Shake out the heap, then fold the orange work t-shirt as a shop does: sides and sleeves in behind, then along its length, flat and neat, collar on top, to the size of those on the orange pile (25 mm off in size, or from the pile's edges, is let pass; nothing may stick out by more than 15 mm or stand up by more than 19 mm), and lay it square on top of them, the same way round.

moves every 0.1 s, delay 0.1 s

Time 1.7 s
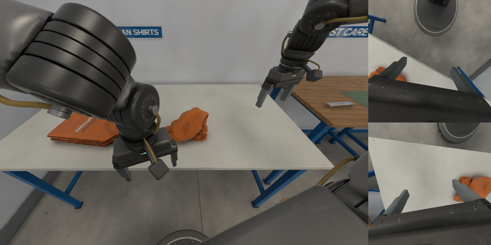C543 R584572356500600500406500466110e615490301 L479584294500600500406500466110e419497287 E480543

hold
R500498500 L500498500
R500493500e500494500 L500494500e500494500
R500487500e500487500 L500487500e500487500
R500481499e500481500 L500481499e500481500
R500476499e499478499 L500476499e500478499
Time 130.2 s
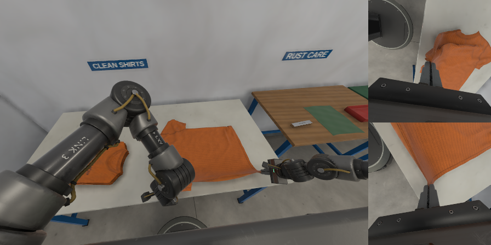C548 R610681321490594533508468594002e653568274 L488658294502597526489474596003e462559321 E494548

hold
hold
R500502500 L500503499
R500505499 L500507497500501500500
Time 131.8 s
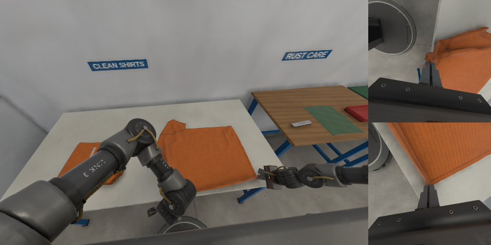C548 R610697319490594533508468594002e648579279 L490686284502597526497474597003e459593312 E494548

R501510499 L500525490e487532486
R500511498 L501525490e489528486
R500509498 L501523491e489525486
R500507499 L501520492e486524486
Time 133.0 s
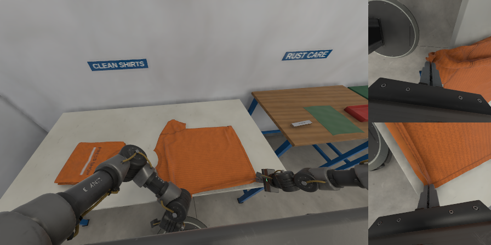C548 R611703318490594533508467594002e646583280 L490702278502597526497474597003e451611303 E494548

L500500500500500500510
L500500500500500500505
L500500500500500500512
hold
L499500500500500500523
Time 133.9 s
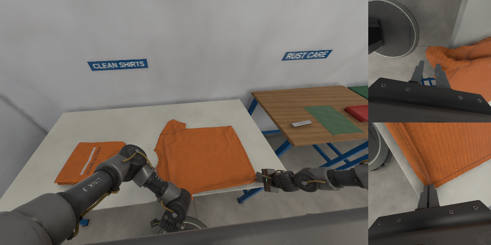C548 R611703318490594533508467594002e646583280 L490702278502597526497474597028e451611303 E494548

L500499500
R500499499 L500496500
R500499497 L500492500
R501499494 L500488500
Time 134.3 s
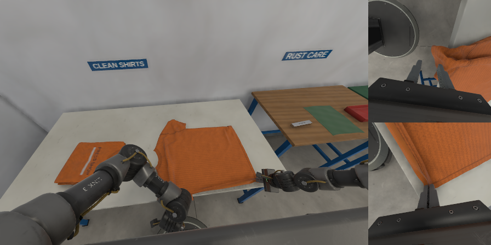C548 R611703317490594533508467594002e647582280 L490701278502597526497474597039e451611303 E494548

R501499492 L500484499
R501498492 L500484499500501500500
R501498493 L500486500499502501500e510487507
R501499494 L499489502499505502500e510482511
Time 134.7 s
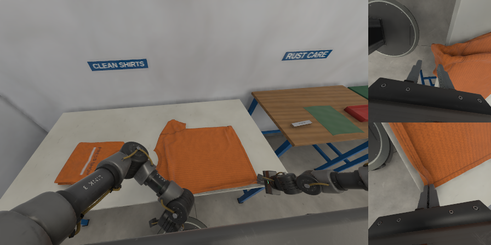C548 R611703315490594533508467594002e647582279 L490694278502597526499475597039e453607305 E494548

R500500495 L497490505498510502500e504479513
R500500496 L494492508497513503500e492482514
R500500496 L491492512496513503500e483483514
R500500496 L489493515496513503500e478483514
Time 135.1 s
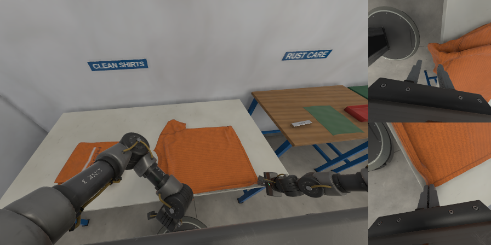C548 R611703313490594533508467594002e648582278 L488691281502598522515478596039e452600311 E494548

R500500496 L487493518496514503500
R500500496 L487494520497514503500
R500500497 L486494521497513502500
R500500497 L486495521496513502500
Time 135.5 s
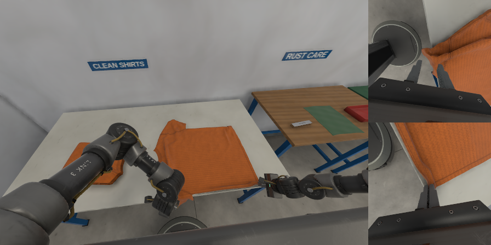C548 R611703311490594533508467594002e648582277 L483688289502599517534484593039e441593316 E494548

L485496521496514503500
R500499498 L487497519497514503500
L488498517497513503500
L490500515497513502500e481496501
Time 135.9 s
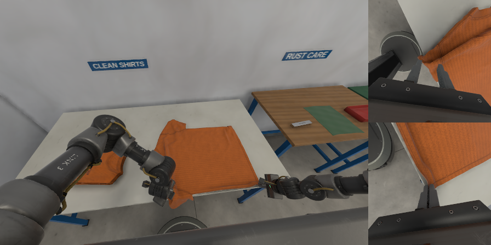C548 R612703311490594533508467594002e649582277 L478687297500599512552490585039e433587318 E494548

L491501514497512501500e480501498
L492503513497512501497e482501498
L492505512498512501500e487498500
L492507512498512500500e490497500
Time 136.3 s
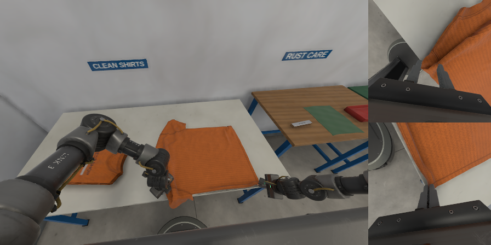C548 R612703311490594533508467594002e649582277 L474688302500600507566494575037e426586318 E494548

R500501499 L493509511498512500500
L493510511498511500500
L493513510498511501500
L493514511498511501500e491510495
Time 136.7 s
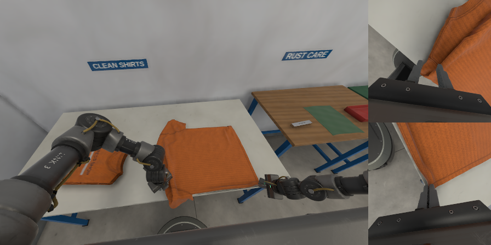C548 R611703310490594533508467594002e648582277 L471692307500600504578497563036e423586318 E494548

R500500500 L494515510498512500500e491513493
L494515509498511500500e494510495
L495514508498510500500
L497512506498508500500
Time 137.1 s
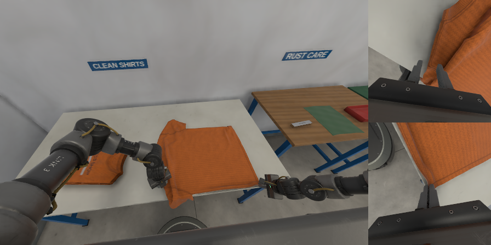C548 R612703310490594533508467594002e649582277 L469699311500600501587499550036e421590316 E494548

L498509504499506500500e500506497
L498506502500504500500e499507496
Le499504498
hold
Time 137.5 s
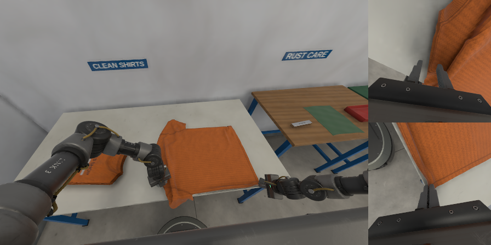C548 R612703310490594533508467594002e648582277 L468702312500600500590500544036e420592315 E494548

hold
R500500500
hold
hold
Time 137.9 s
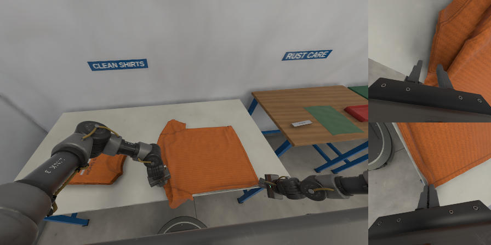C548 R611703310490594533508467594002e648582277 L468701312500600500590500544036e420592315 E494548

L501500499
hold
hold
L500499500
hold
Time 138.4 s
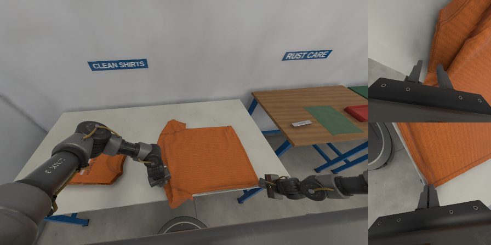C548 R612703310490594533508467594002e648582277 L469701312500600500590500544036e421592315 E494548

hold
L500502501
L501503502500500501500
L502504501
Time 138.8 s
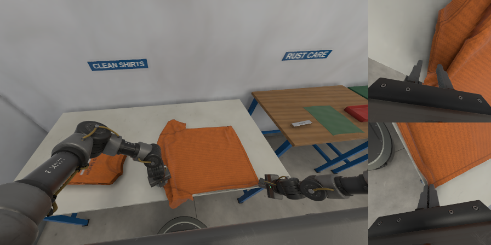C548 R612703310490594533508467594002e648582277 L469702312500600500590500544036e421592315 E494548

L502505501
L501506500
L500505500
L500505500
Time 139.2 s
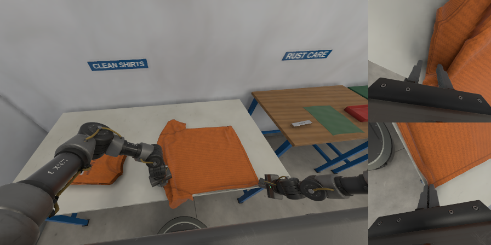C548 R611703310490594533508467594002e648582277 L469704313500600500590500544036e423594314 E494548

L500506500
L500506500
L500506500
L500506500
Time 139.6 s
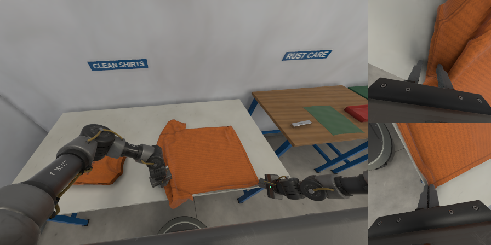C548 R612703310490594533508467594002e648582277 L469706313499600500590500544036e423596314 E494548

L500500500
hold
hold
hold
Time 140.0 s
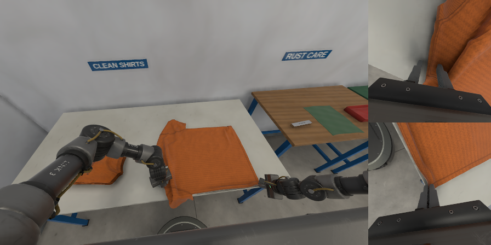C548 R612703310490594533508467594002e648582277 L469706313500600500590500544036e423596314 E494548

hold
hold
L500500500500500500490
hold
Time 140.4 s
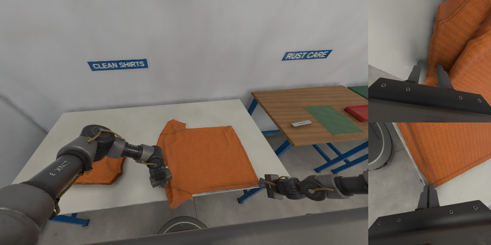C548 R612703311490594533508467594002e648582277 L469706313500600500590500544036e423595314 E494548

hold
L500501499
L500501499499500500491
hold
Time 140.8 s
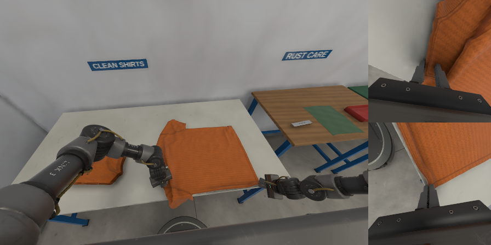C548 R611703311490594533508467594002e648582277 L470706313500600500590500544017e423596314 E494548

hold
hold
L499502500500500500491
hold
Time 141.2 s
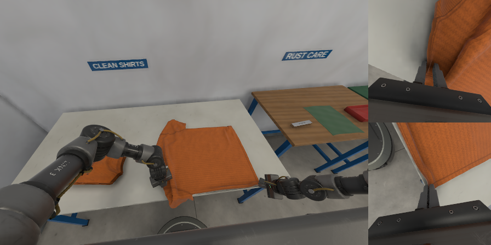C548 R612703310490594533508467594002e648582277 L470706313500600500590500544007e423596314 E494548

hold
hold
L499502500500500501495
hold
hold
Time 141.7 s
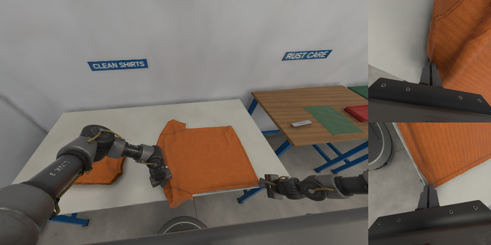C548 R612703311490594533508467594002e648582277 L470706313500600500590501544002e423596314 E494548

hold
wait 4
L498499499
L497497499500499500500
L495493499
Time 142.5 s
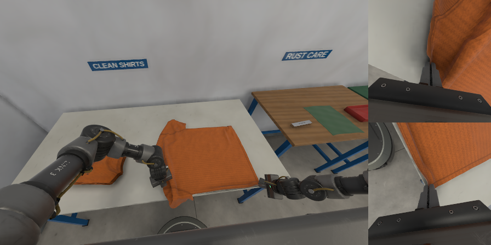C548 R611703310490594533508467594002e648582277 L469706313499600500590501544002e423595314 E494548

L492491498500500499500
L489492497
L488496496500502500500
L486500496500503500500e485502496
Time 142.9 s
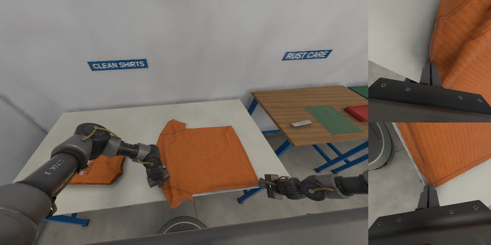C548 R612703311490594533508467594002e648582277 L466703312500600500590500544002e418593314 E494548

L485502496500503500500e481506492
L485503495500503500500e482506492
L486502495500503500500
L489503496500502500500
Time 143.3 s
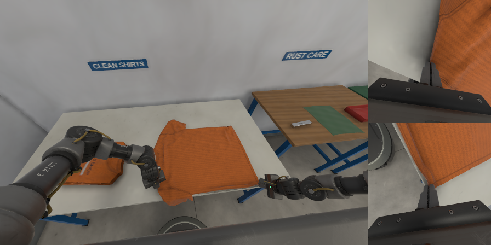C548 R612703310490594533508467594002e648582277 L460704310500600500592500540002e411595311 E494548

L492502497
L496502499500501500500
hold
hold
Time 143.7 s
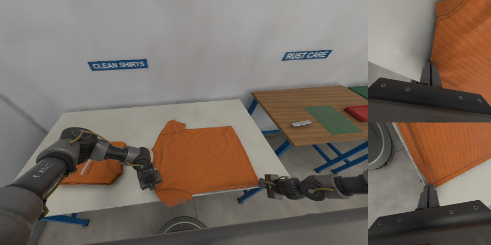C548 R611703310490594533508467594002e648582277 L457704309500600500592500538002e409595311 E494548

hold
hold
hold
L500500499500500500510
L500500499500500500506
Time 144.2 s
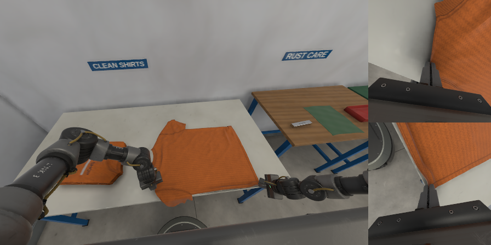C548 R612703310490594533508467594002e648582277 L457704309500600500592500538002e409595311 E494548

L499500500500500500510
hold
hold
hold
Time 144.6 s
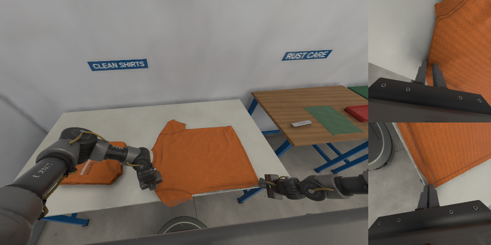C548 R612703310490594533508467594002e648582277 L457704309500600500592500538017e409595311 E494548

L500500500500500500516
hold
hold
hold
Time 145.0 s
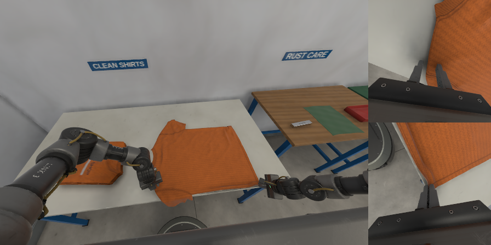C548 R612703310490594533508467594002e648582277 L457704309500600500592500538033e409595311 E494548

L500499499
L500495499
L499490499500500500503
L498487497
L498487496500499500500
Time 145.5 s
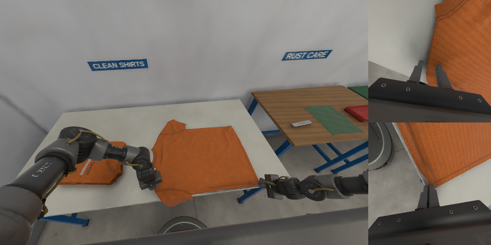C548 R612703310490594533508467594002e648582277 L457702309501600500592499538036e408593311 E494548

L501491493500497500500
L504497491500495500500
L508500488500494501500
L511501486500493501500
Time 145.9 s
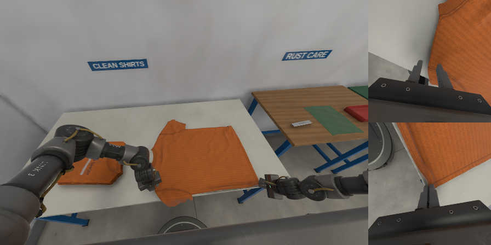C548 R612703310490594533508467594002e648582277 L457699306500600500590500543036e408593311 E494548

L513502484500494500500
L512503484500495500500
L510503487499496500500
L508502490500497500500
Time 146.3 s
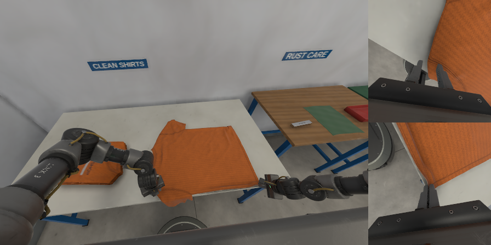C548 R611703310490594533508467594002e648582277 L463700299500600500586500550036e412597310 E494548

L505501495
hold
hold
hold
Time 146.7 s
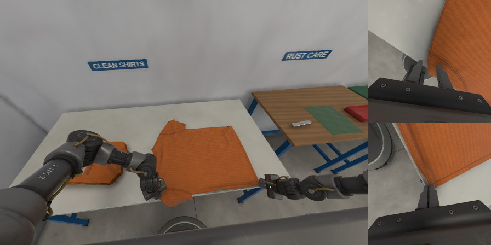C548 R611703310490594533508467594002e648582277 L464700298500600500585500552036e413598310 E494548

L500501499
L501503499
L501505498
L501506498499500500500
L501506498
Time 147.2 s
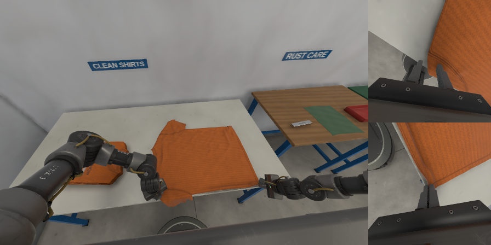C548 R612703310490594533508467594002e648582277 L465702297500600500586500552036e413600310 E494548

L501505499
L500505499
L500506500
L500507500e502502500
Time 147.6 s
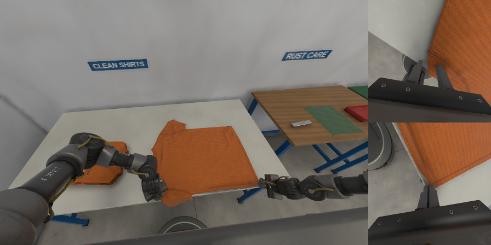C548 R612703310490594533508467594002e648582277 L465704297500600499586501552036e414601309 E494548

L500506500
L500505500
L500505500
L500506500
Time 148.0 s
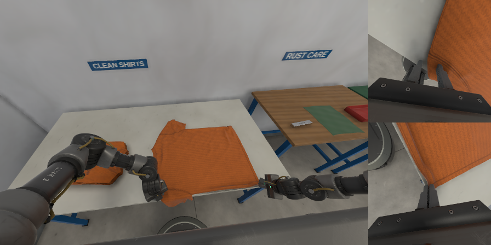C548 R611703310490594533508467594002e648582277 L465706297500600499586501552035e415601309 E494548

L500500500
hold
hold
hold
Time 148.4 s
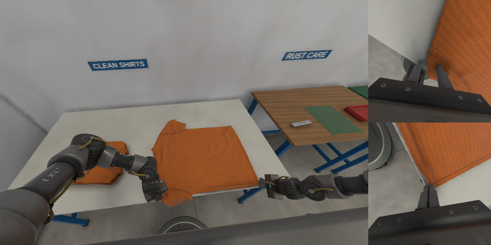C548 R612703310490594533508467594002e648582277 L465706297500600499586500552035e415601309 E494548

hold
hold
hold
L499500500500500500491
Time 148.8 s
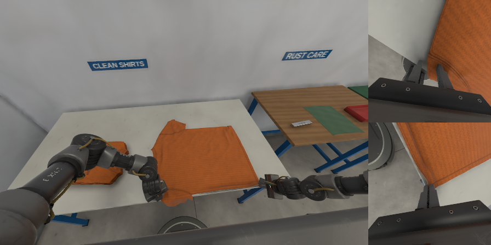C548 R612703311490594533508467594002e648582277 L465706297500600499585500552036e415601309 E494548

hold
hold
L500501500
L500501500500500500491
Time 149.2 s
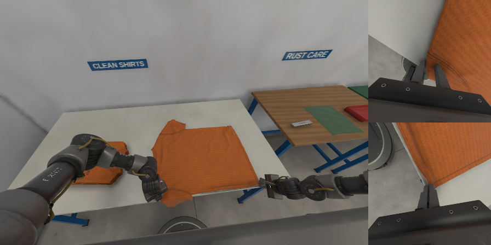C548 R612703310490594533508467594002e648582277 L465706297500600500585500552027e414601309 E494548

hold
L499501499500500500491
hold
hold
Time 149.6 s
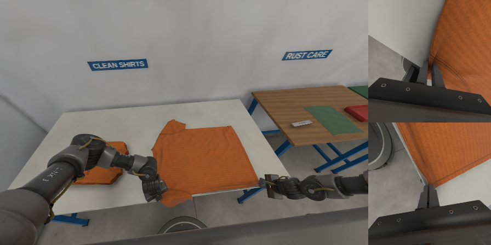C548 R611703310490594533508467594002e648582277 L465706297500600500585500552008e414602309 E494548

L500502500
L500502500500500500495
hold
hold
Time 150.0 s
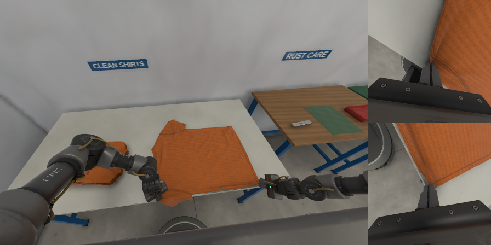C548 R611703311490594533508467594002e648582277 L465706297500600500585500552003e414602309 E494548

hold
hold
hold
hold
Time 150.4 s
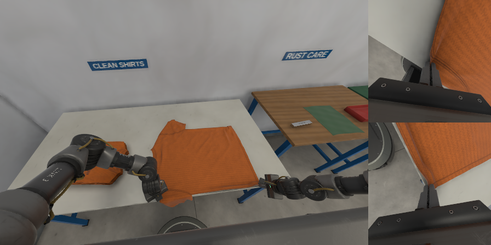C548 R611703311490594533508467594002e648582277 L465706297501600500585500552003e414602309 E494548

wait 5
R500497500499500499500 L499498500
R499493501497500499500 L499495500
R498489502494500499500 L500489502
R499486503492500498500 L501485503
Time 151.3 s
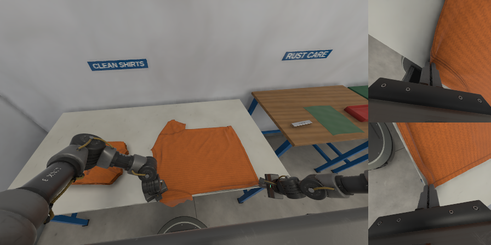C548 R611701311491595531508470595002e649580277 L465705297500600500586500552002e414600309 E494548

R499484504491500497500 L501482505500500501500
R499484506490500497500 L500483506
R498485508490500497500 L500485508499500501500
R498487511492500497500 L499487510498501500500
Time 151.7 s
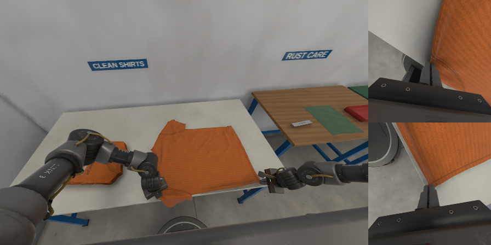C548 R611695313494598519507482598002e648575281 L465698299500600500585500552002e414596312 E494548

R498488513493499497500 L499488512498502500500
R499488515493499498500 L498490514498503500500
R498489518493499498500 L499490516498503500500
R498490519494499498500 L498491517498503500500
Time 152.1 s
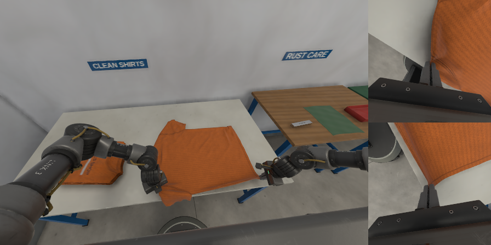C548 R610689318497600509505491599002e646574288 L465693304500600497587502549002e413591314 E494548

R497492520494499498500 L498493518498502500500
R497493520494499498500 L498495519498502499500
R497495520494499498500 L498496518498503499500
R498497519494499498500 L498497518498503500500
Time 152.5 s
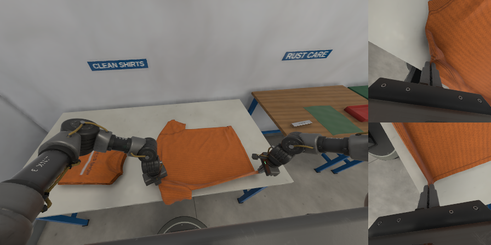C548 R609686326500600501504499600002e640574296 L464690312500600494589502546002e413587315 E494548

R498500519494498499500 L498499517498502500500
R498502519495498500500 L498501516498502500500e503494503
R498504519496498500500 L498502516498503499500e505495503
R497505520496499499500 L498503517498503499500
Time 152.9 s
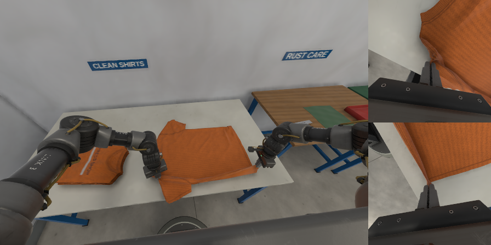C548 R609686334501600493502507600002e634575304 L463690318500600491590504543002e414585317 E494548

R497507520496498499500 L498504517498503499500
R497508519496498500500 L498505516498503500500
R498509518496498500500 L498505515498503500500
R499510517496499499500 L498505515498503500500
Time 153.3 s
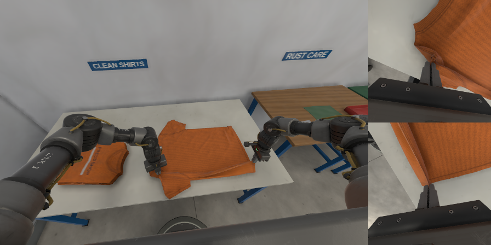C548 R608690342501599487499513599002e625579312 L463692325501599488592504539002e418585317 E494548

R499510516496498499500 L498506514
R498511515496498500500 L498507513499502499500
R498513513496498500500 L498508512498503499500
R498515512496498500500 L498509512498503499500
